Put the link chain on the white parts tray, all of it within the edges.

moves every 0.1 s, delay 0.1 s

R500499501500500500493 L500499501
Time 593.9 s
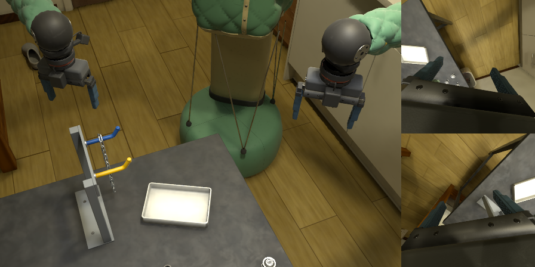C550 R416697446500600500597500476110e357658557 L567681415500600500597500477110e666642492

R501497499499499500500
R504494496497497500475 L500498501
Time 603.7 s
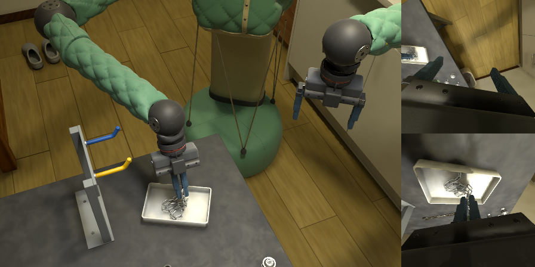C550 R487737400516590460595497531007e393680516 L567681415500600500597500477110e667641492

R505514501
R503508501
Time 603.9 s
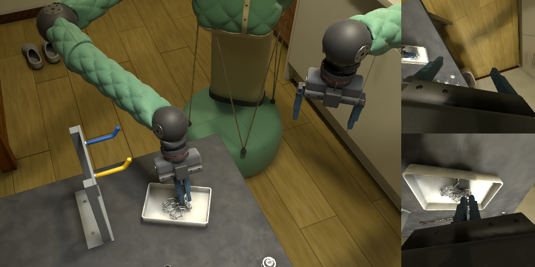C550 R488742400516590460595497531007e394682515 L567681415500600500597500477110e667641492

hold
R500500501
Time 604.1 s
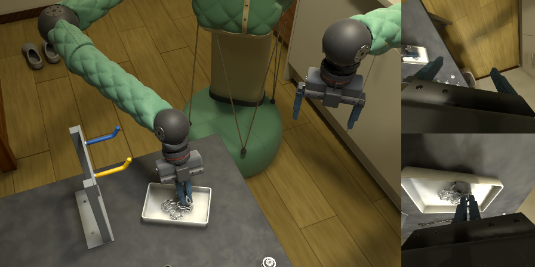C550 R489743400516590460595497531007e394684515 L567681415500600500597500477110e667641492

hold
hold
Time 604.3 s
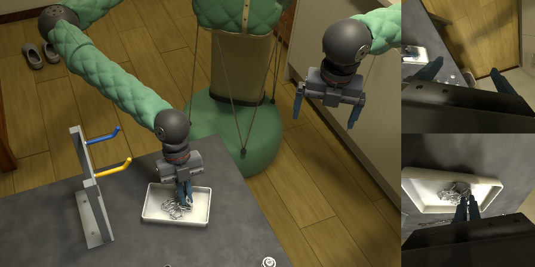C550 R489743400516590460595497531007e395684515 L567681415500600500597500477110e667641492

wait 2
R500499502500500500533
hold
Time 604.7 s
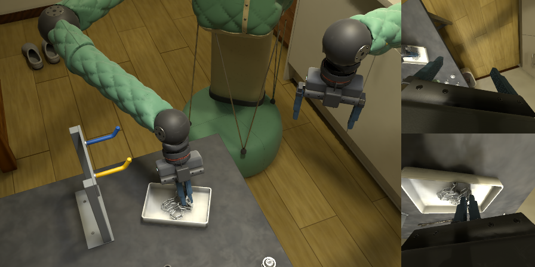C550 R489743400516590460595497531007e395684515 L567681415500600500597500477110e667641492

hold
hold
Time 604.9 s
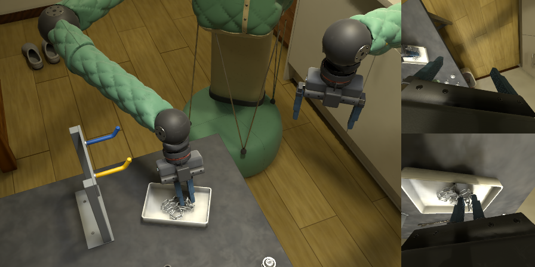C550 R489743400516590460595498531028e395684515 L567681415500600500597500477110e667641492

hold
hold
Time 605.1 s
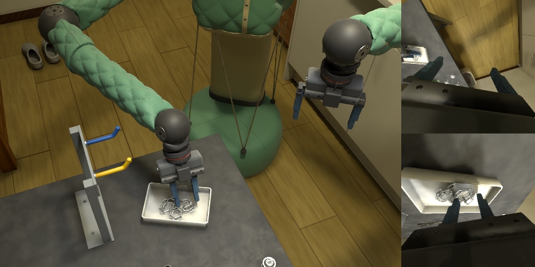C550 R489743400515590460595498531040e395684515 L567681415500600500597500477110e667641492

R499498501
R498494502
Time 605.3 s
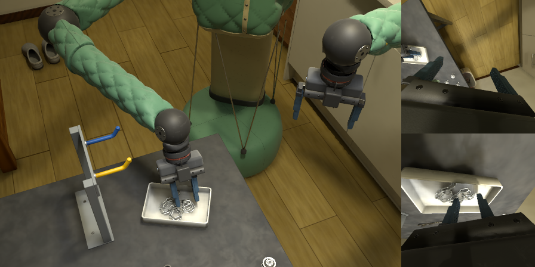C550 R489743400515590460595498531040e395684515 L567681415500600500597500477110e667641492

R498489504
R497478508
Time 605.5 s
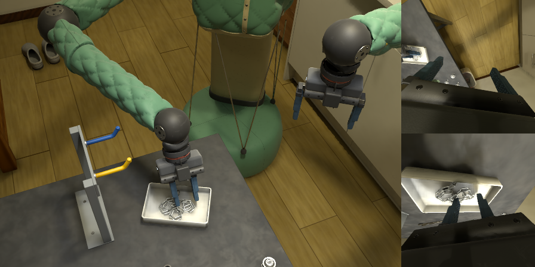C550 R489742400515590460595498531040e394683515 L567681415500600500597500477110e667641492

R496468513
R493458517
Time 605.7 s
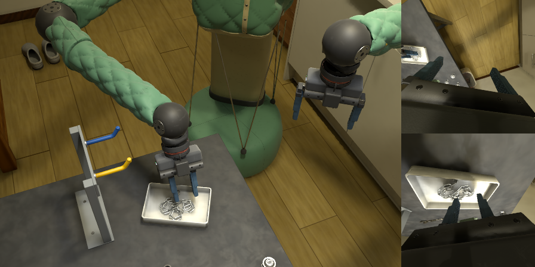C550 R488738402515590460595498531040e393682516 L567681415500600500597500477110e667641492

R491454521
R492457520
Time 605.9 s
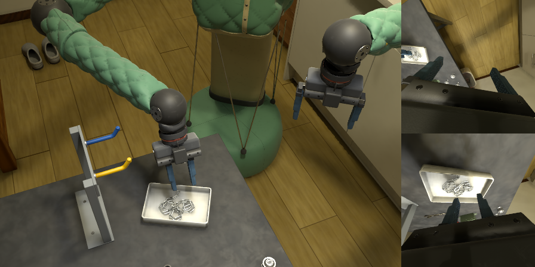C550 R487729405515590460595498531040e390678518 L567681415500600500597500477110e667641492

R493465518
R495476512
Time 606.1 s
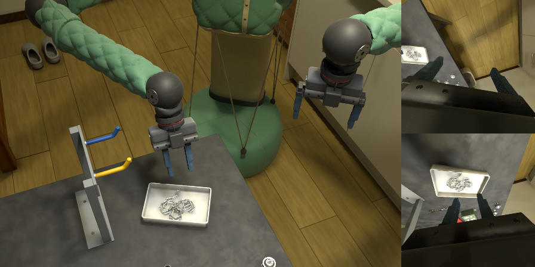C550 R485720410516590460595498531040e387673520 L567681415500600500597500477110e667641492

R496485508
R498492505
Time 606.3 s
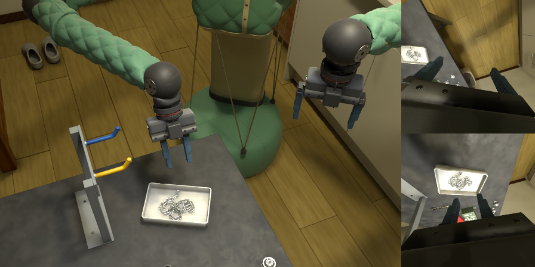C550 R484716412516590460595498531040e385671522 L567681415500600500597500477110e667641492

hold
hold
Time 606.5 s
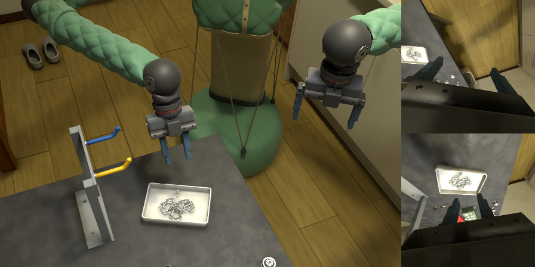C550 R484715412516590460595497531040e385670523 L567681415500600500597500477110e667641492

hold
hold
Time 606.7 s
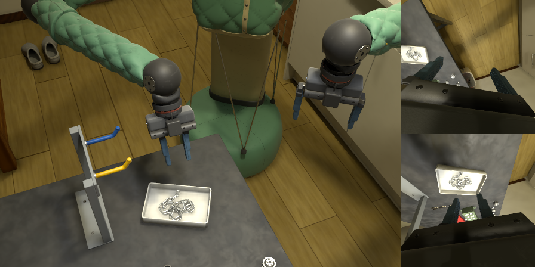C550 R484715412516590460595497531040e385670523 L567681415500600500597500477110e667641492

hold
hold
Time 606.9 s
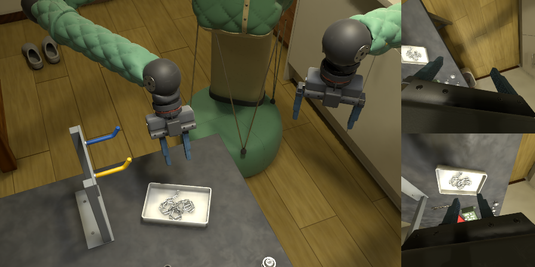C550 R484715412516590460595497531040e385670523 L567681415500600500597500477110e667641492

hold
hold
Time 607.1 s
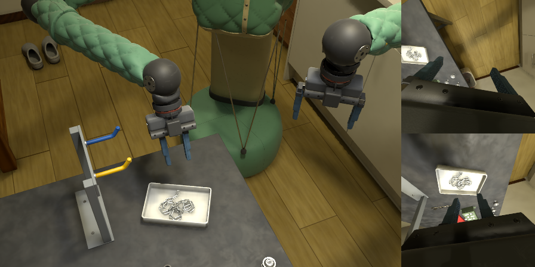C550 R484715412516590460595497531040e385670523 L567681415500600500597500477110e667641492

done
